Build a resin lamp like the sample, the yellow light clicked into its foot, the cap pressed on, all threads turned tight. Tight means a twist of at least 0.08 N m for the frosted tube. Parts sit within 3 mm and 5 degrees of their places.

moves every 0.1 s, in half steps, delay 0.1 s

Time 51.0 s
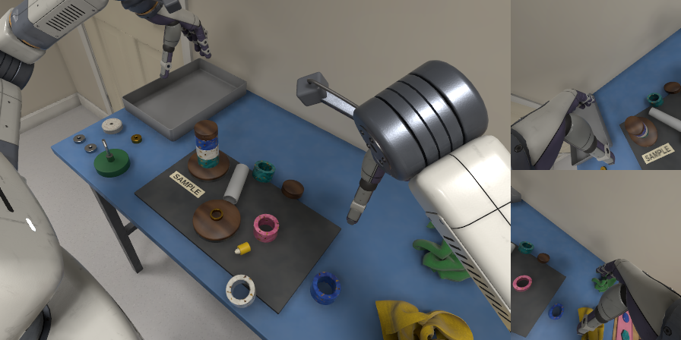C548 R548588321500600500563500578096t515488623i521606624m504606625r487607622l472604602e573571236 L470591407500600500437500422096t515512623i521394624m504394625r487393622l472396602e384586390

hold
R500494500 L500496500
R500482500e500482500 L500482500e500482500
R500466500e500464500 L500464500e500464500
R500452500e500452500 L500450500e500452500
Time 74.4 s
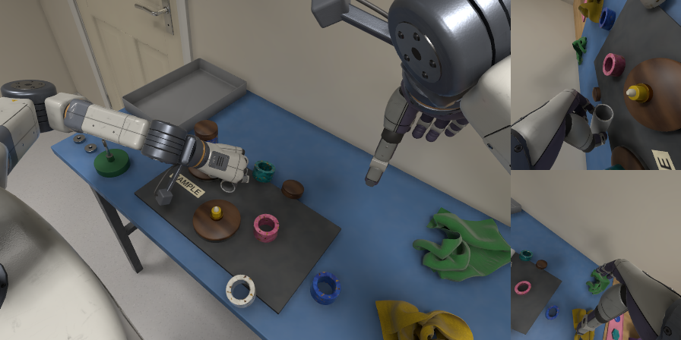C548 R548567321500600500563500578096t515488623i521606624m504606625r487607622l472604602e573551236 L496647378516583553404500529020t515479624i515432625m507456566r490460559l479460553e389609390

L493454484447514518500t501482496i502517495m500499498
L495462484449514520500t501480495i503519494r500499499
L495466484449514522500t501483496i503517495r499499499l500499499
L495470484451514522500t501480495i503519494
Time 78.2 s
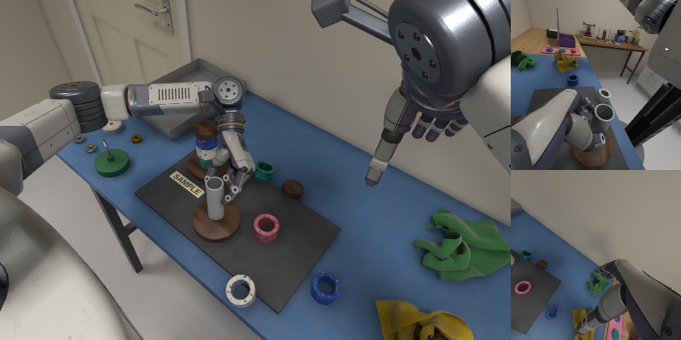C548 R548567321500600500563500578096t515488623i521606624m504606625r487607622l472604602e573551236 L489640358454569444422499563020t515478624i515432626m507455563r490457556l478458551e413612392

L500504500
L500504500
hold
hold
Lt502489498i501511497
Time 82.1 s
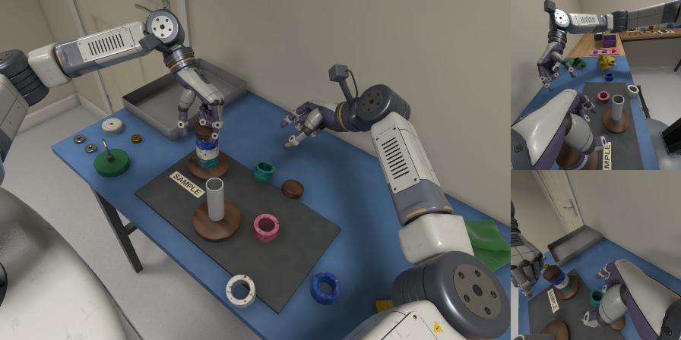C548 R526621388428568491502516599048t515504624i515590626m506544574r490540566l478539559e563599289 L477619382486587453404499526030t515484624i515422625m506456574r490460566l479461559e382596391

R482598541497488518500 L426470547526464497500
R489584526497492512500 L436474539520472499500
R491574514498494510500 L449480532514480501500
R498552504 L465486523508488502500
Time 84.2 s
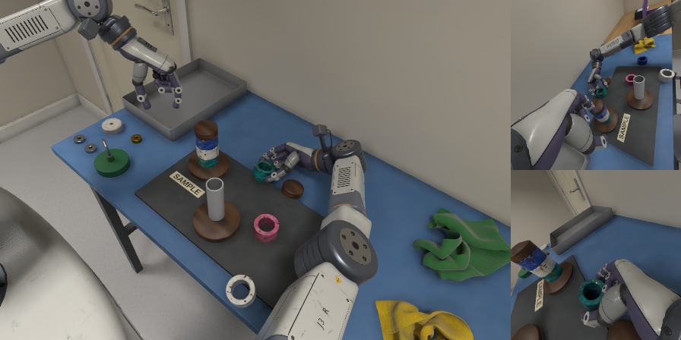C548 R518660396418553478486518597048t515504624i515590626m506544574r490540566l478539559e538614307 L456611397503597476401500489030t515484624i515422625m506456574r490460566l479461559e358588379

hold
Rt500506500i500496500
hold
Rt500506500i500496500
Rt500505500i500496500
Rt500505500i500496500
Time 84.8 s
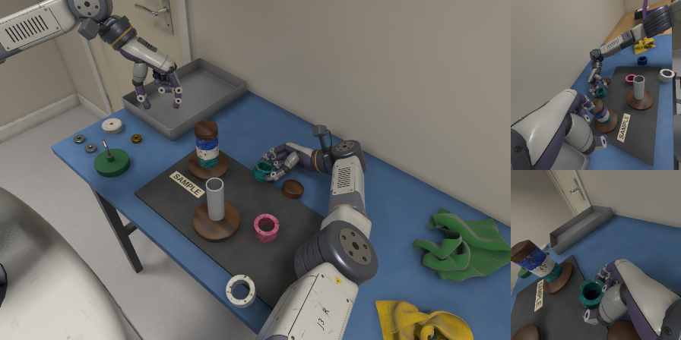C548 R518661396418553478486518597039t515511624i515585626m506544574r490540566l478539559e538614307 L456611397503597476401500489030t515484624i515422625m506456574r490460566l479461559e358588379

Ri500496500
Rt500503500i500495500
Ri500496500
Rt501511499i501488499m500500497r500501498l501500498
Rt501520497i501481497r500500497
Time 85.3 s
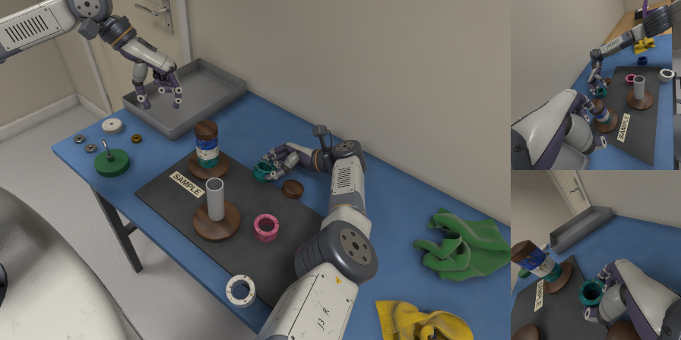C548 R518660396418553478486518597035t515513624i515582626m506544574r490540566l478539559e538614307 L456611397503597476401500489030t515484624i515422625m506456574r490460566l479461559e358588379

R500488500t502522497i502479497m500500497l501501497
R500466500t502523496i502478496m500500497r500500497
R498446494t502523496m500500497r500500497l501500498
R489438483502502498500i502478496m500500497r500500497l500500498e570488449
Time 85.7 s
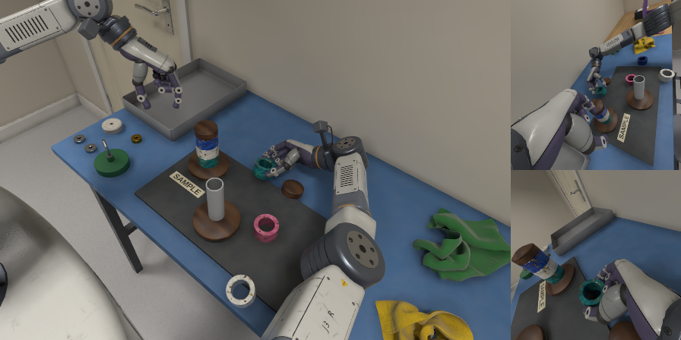C548 R518656396418553478486518597033t515514624i515581625m506544570r490540563l479540556e541614306 L456611397503597476401500489030t515484624i515422625m506456574r490460566l479461559e358588379

R483438475504506496500m500500497r500500497l500500498
R477438467504506496500
R470432459506508494500m500500497r500501497l500501498 L500498500
R460430448508510492500
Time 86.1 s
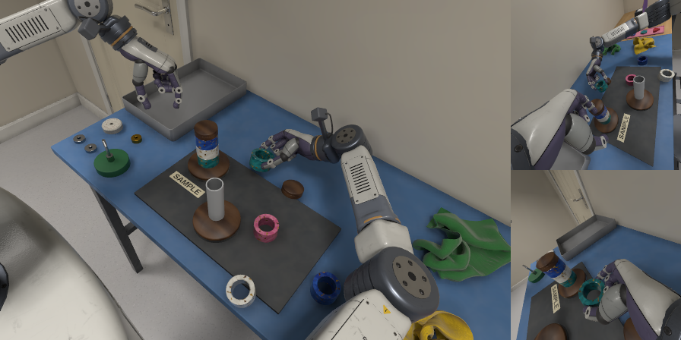C548 R514643391419556483490516598033t515514624i515581625m506544567r490540560l479540554e555611295 L456611397503597476401500489030t515484624i515422625m506456574r490460566l479461559e358588379

R453426434510514490500m500500497r500501498l500501498
R445424424511516488500e563436425
R440424415511518486500m500501498r499501499l500501498e555416430
R436424413511516486500e543406438
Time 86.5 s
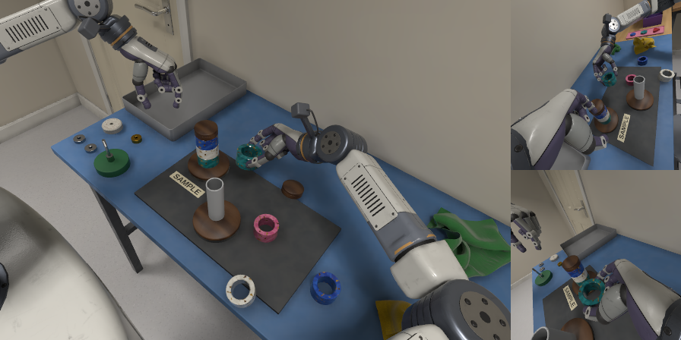C548 R505629378423563496502509600033t515514624i515581625m506544564r490541557l478541552e568603279 L456611397503597476401500489030t515484624i515422625m506456574r490460566l479461559e358588379

R434434413511514488500e528408451
R434446413508512490500r500501499e520426457
R445476428504510494500e511462470
R464508454502506496500
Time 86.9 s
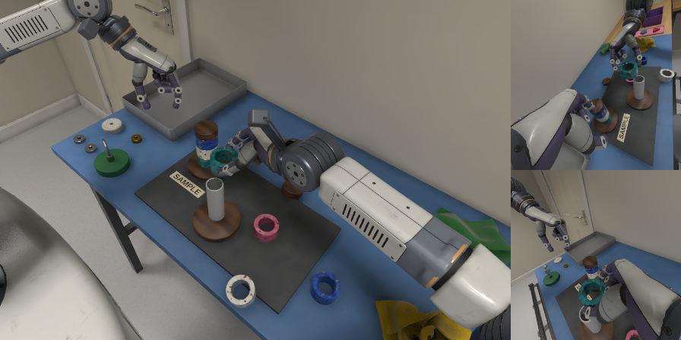C548 R492616361429570509513501599033t515514624i515580625m506545563r490542556l478542551e575584268 L455611397503597476401500489030t515484624i515422625m506456574r490460566l479461559e358588379

R483530479500502498500
R494528494
R500518498
R500508500
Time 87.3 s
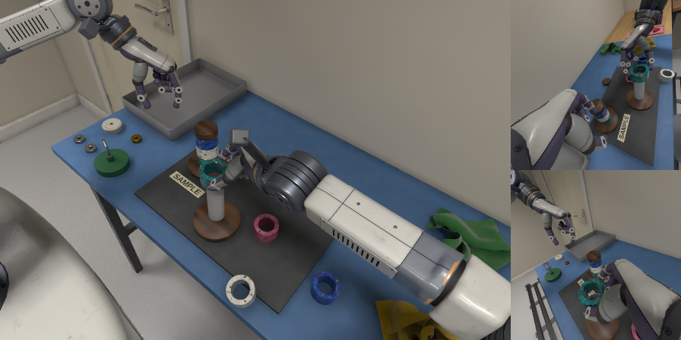C548 R489621356430571511515500599033t515514624i515580625m506545563r490542556l478542551e576585266 L456611397503597476401500489030t515484624i515422625m506456574r490460566l479461559e358588379

hold
hold
hold
R500504502500500502500
R500508502500500504500
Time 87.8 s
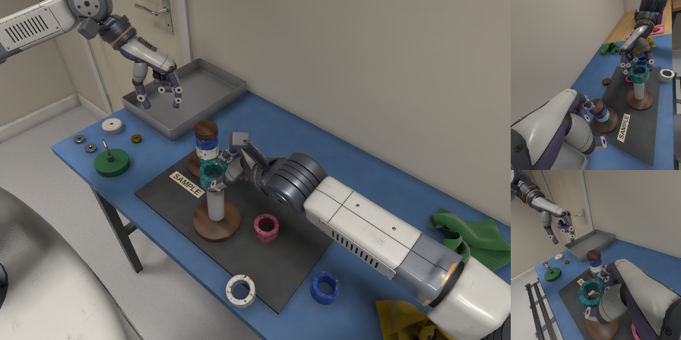C548 R489622356430571511515500599033t515514624i515580625m506545563r490542556l478542551e576586266 L456611397503597476401500489030t515484624i515422625m506456574r490460566l479461559e358588379

R500514500
R500522500
R500538500
R500554500
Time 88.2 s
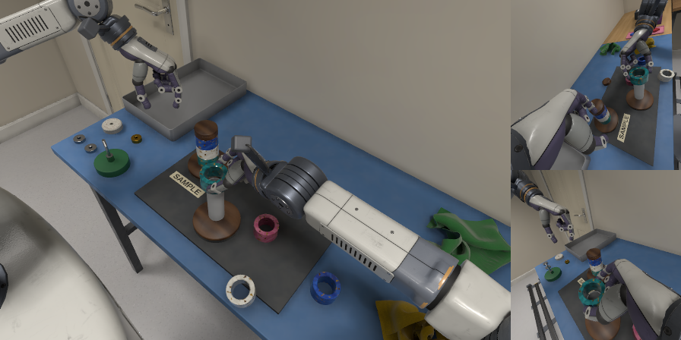C548 R489624357429569511515500599033t515514624i515580625m506545563r490542556l478542551e576589266 L456611397503597476401500489030t515484624i515422625m506456574r490460566l479461559e358588379

R500562500e498534500
R500564500
R500564500
R500564500
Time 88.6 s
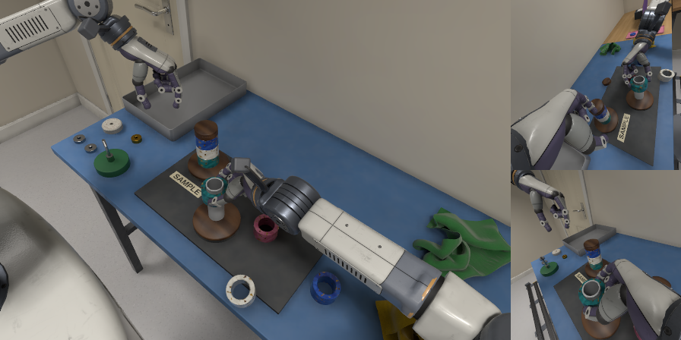C548 R489636357429569510515500599033t515514624i515580625m506545563r490542556l478542551e575596266 L456611397503597476401500489030t515484624i515422625m506456574r490460566l479461559e358589379

R500564500
R502560500
R500544500
R500526500
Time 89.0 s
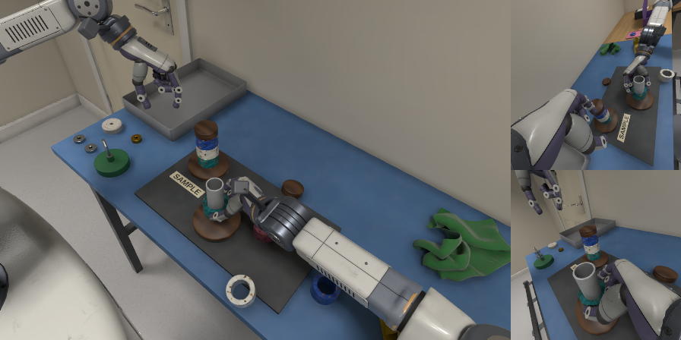C548 R489649357429569510515500599033t515514624i515580625m506545563r490542556l478542551e574605266 L456611397503597476401500489030t515484624i515422625m506456574r490460566l479461559e358589379

R500512500
hold
R500502500
hold
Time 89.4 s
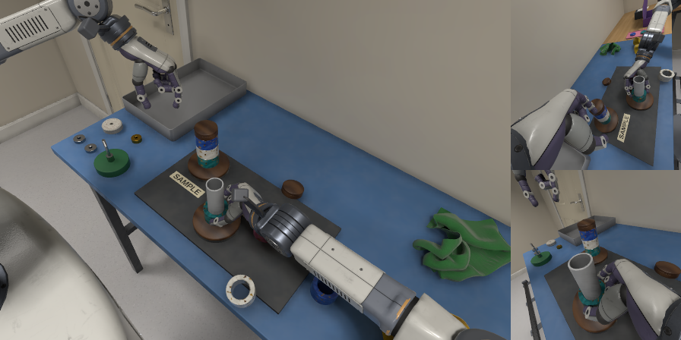C548 R489653357429569511515500599033t515514624i515580625m506545563r490542556l478542551e573608265 L456611397503597476401500489030t515484624i515422625m506456574r490460566l479461559e358589379

hold
Rt500518497i501483498r500501500
Rt500506500i500494500r500501500
Rt500499500i500501500r500499500
Rt500497500i500503500r500499500
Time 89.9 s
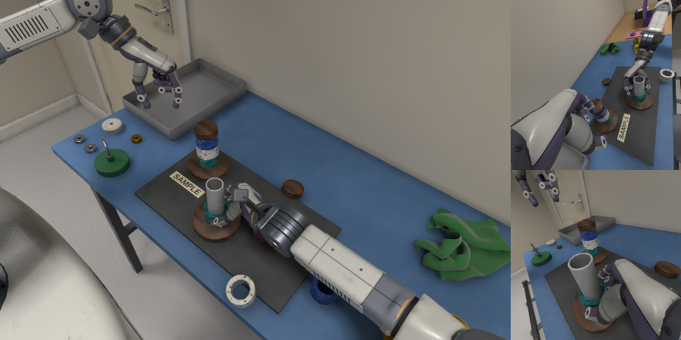C548 R489653357429569511515500599034t515514624i515581625m506545563r490543556l478542551e573608265 L456611397503597476401500489030t515484624i515422625m506456574r490460566l479461559e358589379

Rt500495500i500505500
Rt500490500i500510500m500499505r500499504l500498504
Rt500492500i500507500m500498507l500499503
Ri500503500m500499509r500499507l501498506
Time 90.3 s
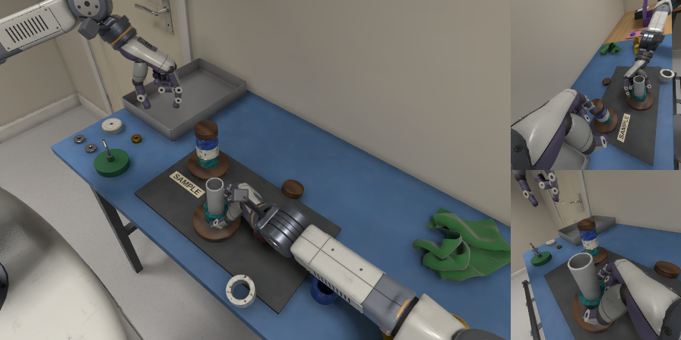C548 R489653357429569511515500599046t515506625i515589626m506544565r490541558l478541552e573608265 L456611397503597476401500489030t515484624i515422625m506456574r490460566l479461559e358589379

Rt500499500m500500506l501499503
Rm500501504r500499504l500500502
Rr500500502l500500502
Rr500500502
R502496500m500500501
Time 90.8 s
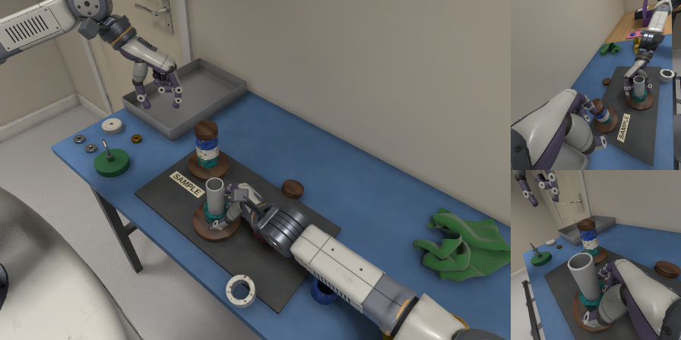C548 R489653357429569511515500599049t515503625i515590626m506544573r490540564l478540557e573608265 L456611397503597476401500489030t515484624i515422625m506456574r490460566l479461559e358589379

R514486499l500500502e508472496
R530470493e515452487
R549452478500494498500
R558440456500486494500
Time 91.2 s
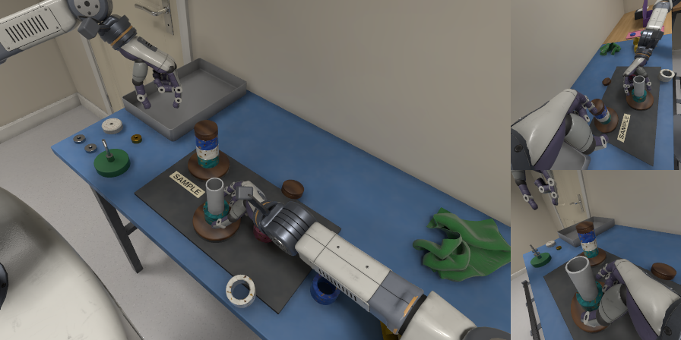C548 R491650356429569511515500599049t515503625i515590626m506544574r490540566l478539559e575603264 L456611397503597476401500489030t515484624i515422625m506456574r490460566l479461559e358588379

R549446424502476490500e525400431
R529462395507466486500e518450411
R511478378509456484500
R501490374511452484500
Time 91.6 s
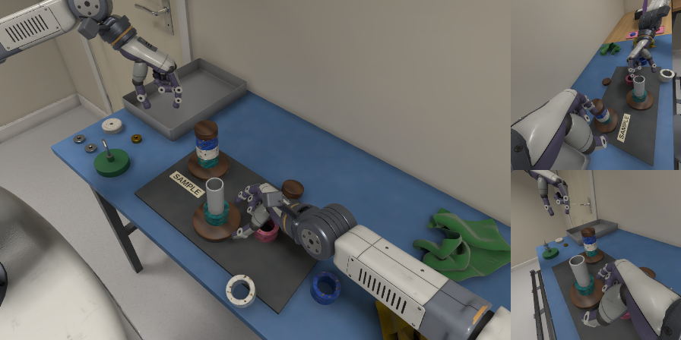C548 R501641345432573503503499600049t515503625i515590626m506544574r490540566l478539559e579585251 L456611397503597476401500489030t515484624i515422625m506456574r490460566l479461559e358588379

R497510378509456486500
R499526392509464488500
R501540426506474492500 L500500500
R504546462504482496500
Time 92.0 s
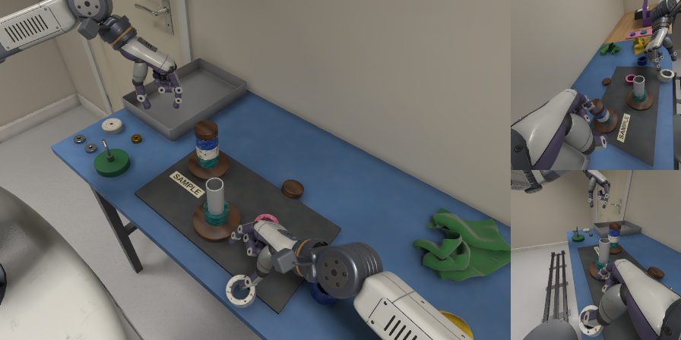C548 R502641319441580490474493596049t515503625i515590626m506544574r490540566l478539559e580590231 L456611397503597476401500489030t515484624i515422625m506456574r490460566l479461559e357588379

R504540490
R504528500
hold
R500504500
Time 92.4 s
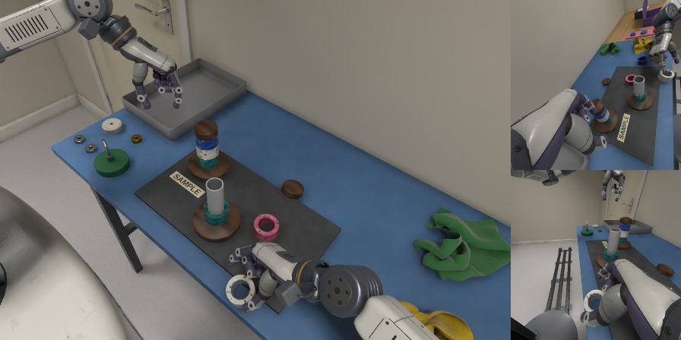C548 R502649312444582486463491593049t515503625i515590626m506544574r490540566l478539559e579594228 L456611397503597476401500489030t515484624i515422625m506456574r490460566l479461559e357588379

hold
hold
R502520504e502500510
R502538508500498500500
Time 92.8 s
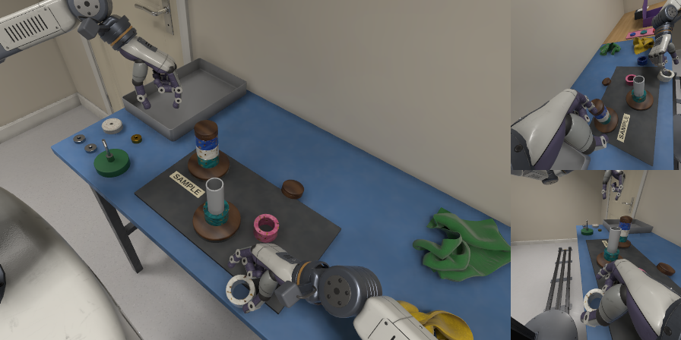C548 R503650312444582486463491593049t515503625i515590626m506544574r490540566l478539559e579594228 L456611397503597476401500489030t515484624i515422625m506456574r490460566l479461559e357588379

R504546510
R506542508
R506534504
R502520502
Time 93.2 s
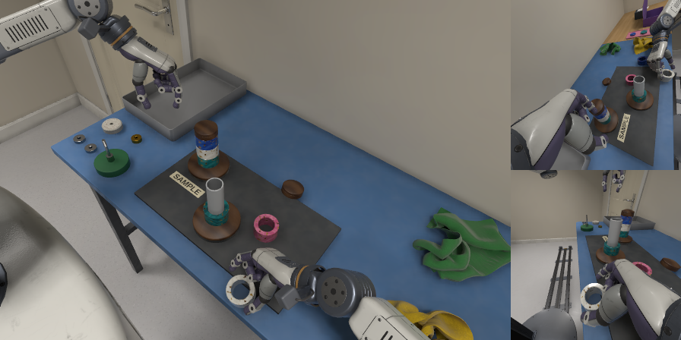C548 R503658314444582485462491592049t515503625i515590626m506544574r490540566l478539559e579597231 L456611397503597476401500489030t515484624i515422625m506456574r490460566l479461559e358588379

R502508502
hold
R500500500
hold
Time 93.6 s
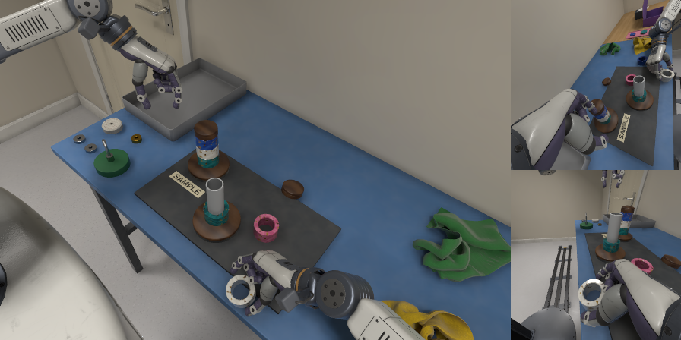C548 R504661314444582486462491592049t515503625i515590626m506544574r490540566l478539559e579599232 L456611397503597476401500489030t515484624i515422625m506456574r490460566l479461559e358588379

Rt500504500i500496500
hold
Rt500504500i500496500
Rt500504500i500496500
Ri500496500
Rt500503500i500495500
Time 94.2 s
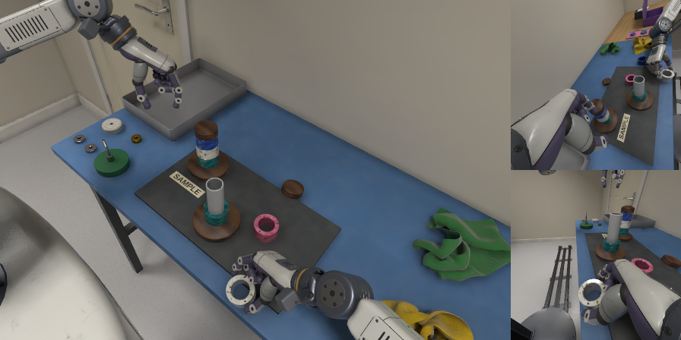C548 R504661314444582486463491592041t515508625i515584626m506544574r490540566l478539559e579599231 L456611397503597476401500489030t515484624i515422625m506456574r490460566l479461559e358588379

Rt500503500i500495500
Rt500503500i500495500
Rt500499500i500499500
Rt501508499i501492499m500500499r500500499l501500499
Rt501517499i501484498m500500497r500500497l501500497
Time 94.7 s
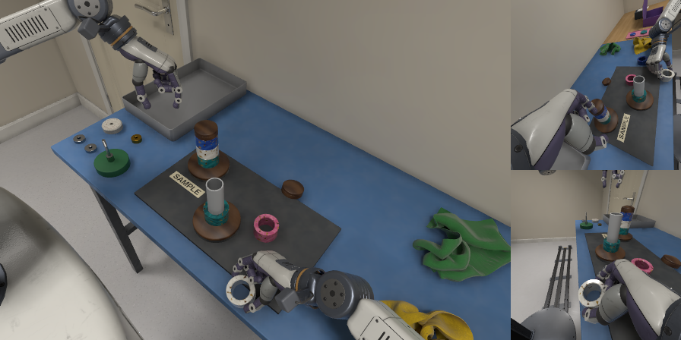C548 R504661314444582486463491592038t515509625i515580626m506544574r490540566l478539559e579599231 L456611397503597476401500489030t515484624i515422625m506456574r490460566l479461559e358588379

Rt501523497i502479496
R500498500m500500497r500500497
R500478500t502523496i503477495m500500497r500500497l501500498
R498454504m500500497l501501498
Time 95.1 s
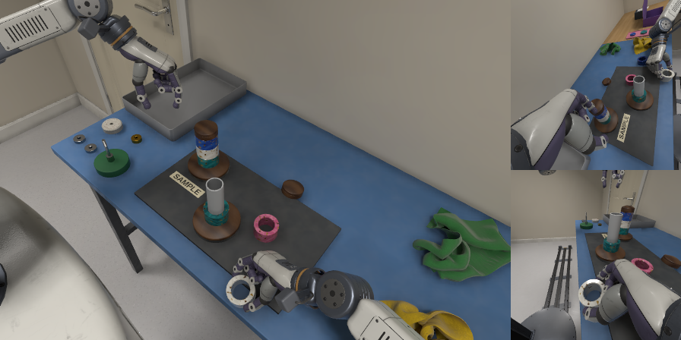C548 R504660314444582486463491592034t514512624i515579625m506544571r490540562l479540557e579599231 L456611397503597476401500489030t515484624i515422625m506456574r490460566l479461559e358588379

R493426520498500500500i502477496m500500497r500500497l500501498
R486408537496500504500m500500497r500500497l500500498e506458538
R479404559494500506500
R477412573492500508500m500500497r500501498l500500498
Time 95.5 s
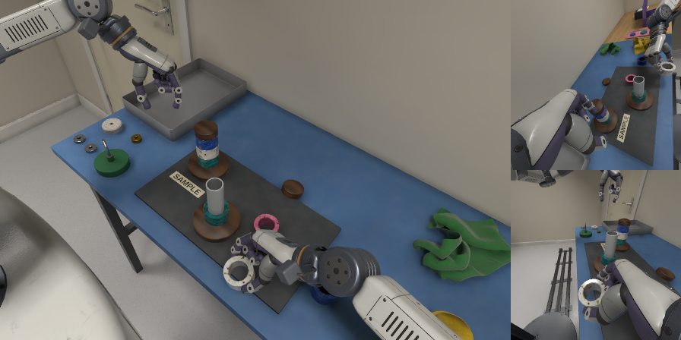C548 R502644319443581484463492592034t515512624i515579625m506544567r490540559l479540554e580593234 L456611397503597476401500489030t515484624i515422625m506456574r490460566l479461559e358588379

R472418583490500508500
R470422585490502510500
R468424589490502510500m500501498r499501499l500501499e484468597 Le500502500
R468432591490502510500e478468595
